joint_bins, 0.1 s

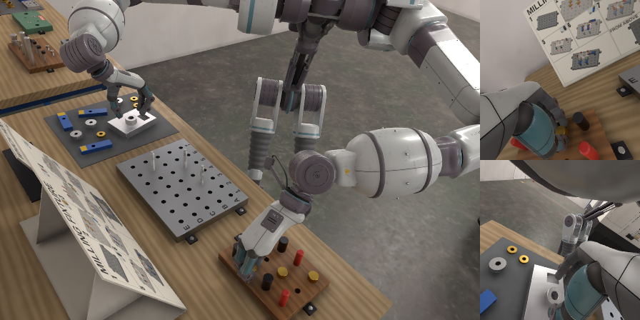R joints -47 56 59 125 106 -105 -118, 195 -541 68, -1 1 -100, -58 82 2, 48, tips 21 24 153, 34 92 155, 9 92 154. L joints 100 24 -96 102 44 -56 56, 693 -140 38, 3 -2 -100, -80 59 -3, 14, tips 21 -40 153, 34 -74 155, 9 -76 154. Torso joints 482. Camera 1188 -231 755, -76 4 -64, -4 99 12

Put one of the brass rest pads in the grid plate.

128 128 128 128 128 128 128 104 128 128 128 128 128 128 128 128 128 130 128 130 130 131 126 127 0 128 128 128 128 128 128 128 128 128 128
